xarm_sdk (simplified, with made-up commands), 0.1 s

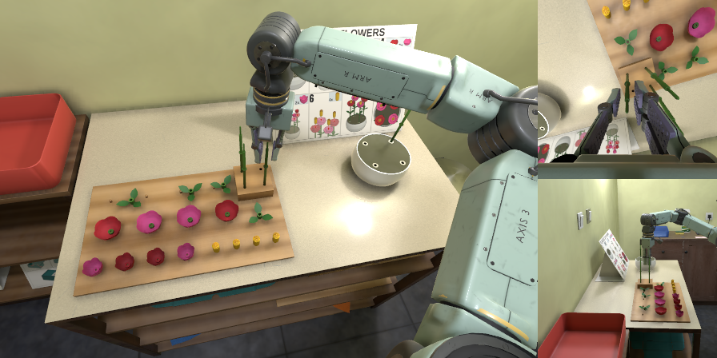R 645 230 155, 0 0 -100, 0 100 0, 22. Base. Camera 229 197 629, 59 3 -81, 13 -99 6
arm.set_servo_cartesian([645.5, 229.5, 155.3, -179.8, 0.1, -179.8])
arm.set_gripper_position(155)
base.move(0.0, 0.0, 0.0)

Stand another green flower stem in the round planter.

arm.set_servo_cartesian([645.5, 229.5, 155.5, -179.8, 0.1, -179.8])
arm.set_gripper_position(0)
